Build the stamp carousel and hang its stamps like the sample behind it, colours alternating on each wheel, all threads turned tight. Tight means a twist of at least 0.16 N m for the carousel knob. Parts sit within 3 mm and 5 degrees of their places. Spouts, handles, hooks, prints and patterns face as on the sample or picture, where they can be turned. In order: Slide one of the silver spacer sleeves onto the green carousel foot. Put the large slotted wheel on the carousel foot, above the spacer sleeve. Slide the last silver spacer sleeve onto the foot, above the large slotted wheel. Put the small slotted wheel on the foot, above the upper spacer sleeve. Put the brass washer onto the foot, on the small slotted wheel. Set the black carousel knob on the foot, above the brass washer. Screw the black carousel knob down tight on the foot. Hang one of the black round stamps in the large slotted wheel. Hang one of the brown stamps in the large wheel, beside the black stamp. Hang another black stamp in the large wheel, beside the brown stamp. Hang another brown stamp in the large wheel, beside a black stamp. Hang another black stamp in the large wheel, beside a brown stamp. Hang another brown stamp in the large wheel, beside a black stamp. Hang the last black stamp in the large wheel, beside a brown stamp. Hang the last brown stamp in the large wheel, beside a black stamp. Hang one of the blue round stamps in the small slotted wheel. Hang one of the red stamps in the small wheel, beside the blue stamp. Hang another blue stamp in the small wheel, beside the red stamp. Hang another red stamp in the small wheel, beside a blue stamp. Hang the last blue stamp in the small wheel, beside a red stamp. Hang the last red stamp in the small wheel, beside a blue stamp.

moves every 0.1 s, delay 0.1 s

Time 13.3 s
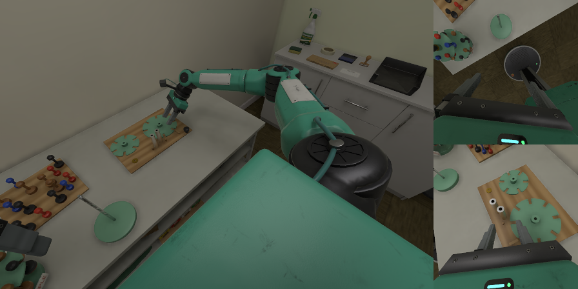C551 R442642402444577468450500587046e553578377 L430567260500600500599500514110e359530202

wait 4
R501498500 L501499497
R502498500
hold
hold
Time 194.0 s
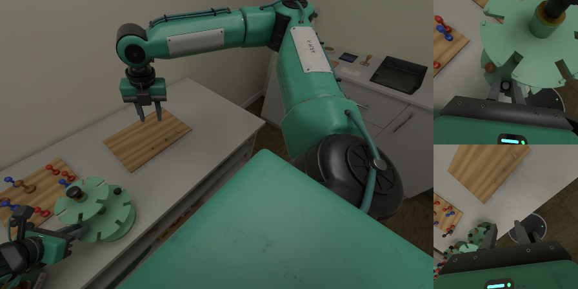C551 R450597355490599499597510521039e546538379 L402642286511582557598500481022e355554183

hold
hold
hold
hold
L500492494
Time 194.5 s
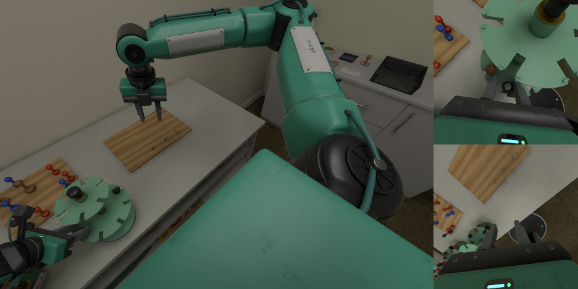C551 R450597355490599499597510521039e546538379 L402642286511582557598500481037e355554183

L498485490500499500503
L493481490500497500500
L486482495500494500500
L476487505500489500500
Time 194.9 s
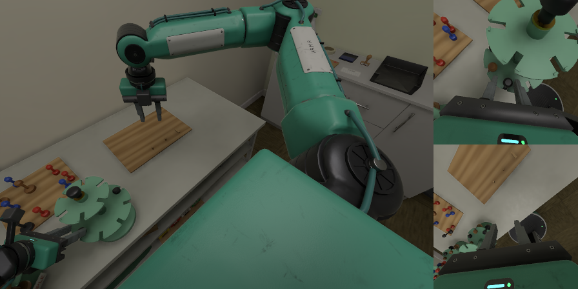C551 R450597355490599499597510521039e546538379 L400637283510582557599500483037e356551178

L467493514500485500500
L462495519500482500500
L461495520500481501500e498501513
L461495520500481501500e498498517
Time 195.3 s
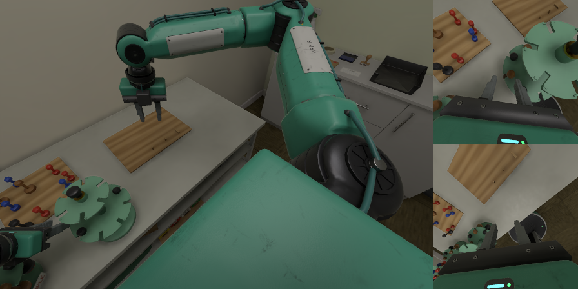C551 R450597355490599499597510521039e546538379 L387634288499582557600499503040e356550177

L460495520500481500500
L460495520500481500500
L460497520500480500500
L462499520501481501500
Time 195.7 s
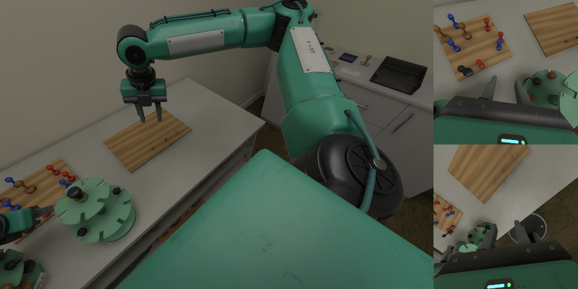C551 R450597355490599499597510521039e546538379 L370633297483582554595499530040e356551184

L462500520500481501500
L462500521500481501500
L463502522500481500500e502502533
L464504522501481500500
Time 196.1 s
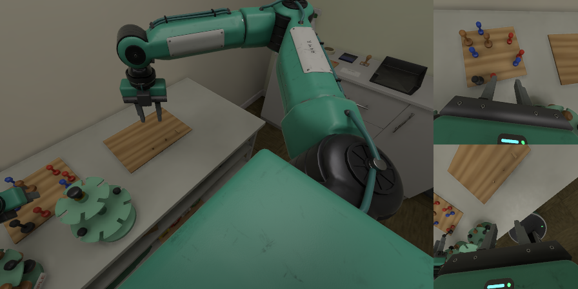C551 R450597355490599499597510521039e546538379 L354633306468582547583500556040e355553194

L464504522500481501500
L464504521500480501500
L464505521500481500500
L465506521500482500500
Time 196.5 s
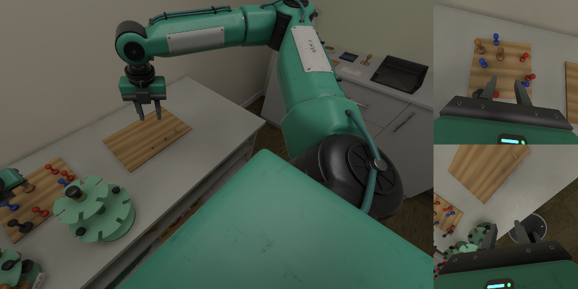C551 R450595354490599499597510521039e546537378 L338633315456582537564500576040e357553208

L468507519500483500500
L474510515500487501500
L479512511501492501500
L486512506
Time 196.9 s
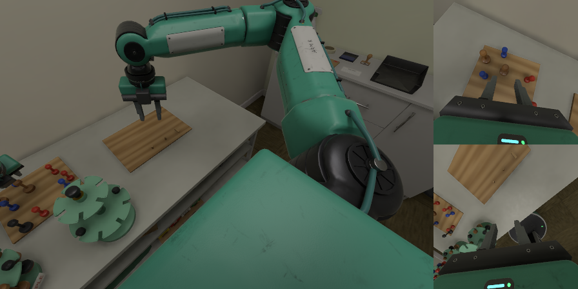C551 R450596354490599499597510521039e546537378 L325637323449582525544500590040e361558222

L492508503
L497504500
hold
hold
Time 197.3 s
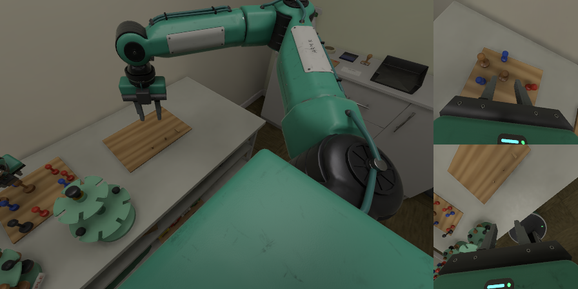C551 R450595354490599499597510521039e546537378 L320641325448582524542500591040e362561225

L501499499
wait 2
L496507501
L491514503
L488519505
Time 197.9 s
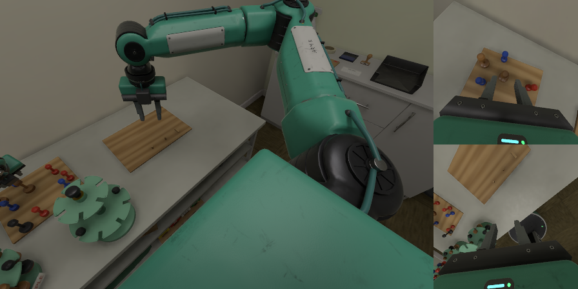C551 R450595354490599499597510521039e546537378 L320642326448582524542500591040e362562226

L488518505
L490514503
L494510502
L497504500
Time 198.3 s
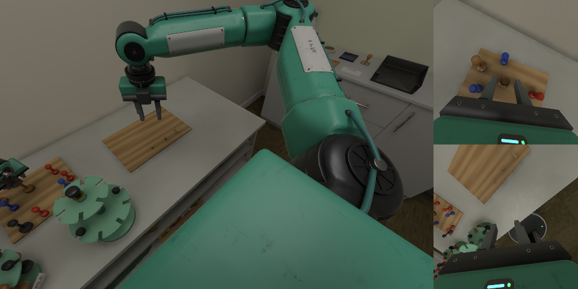C551 R450596354490599499597510521039e546537378 L315650328448582524542500591040e365568230

hold
hold
L501499499500499500478
hold
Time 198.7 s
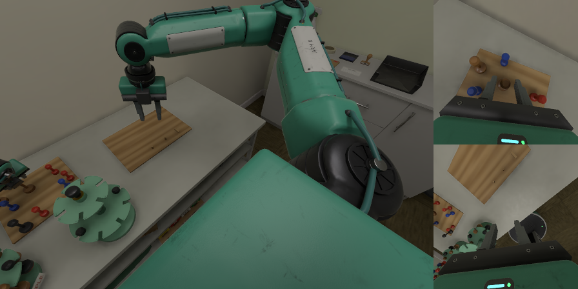C551 R450595354490599499597510521039e546537378 L314651328448582524542500591040e365569231

L501499499500500500500
hold
hold
L501499499500500500495
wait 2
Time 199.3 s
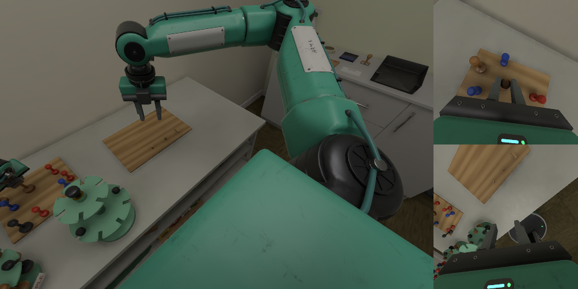C551 R450596354490599499597510521039e546537378 L314651328448582524542500591022e365569232

L501489498
L504478497500501500500
L513466493500505500500
L523460488500508500500
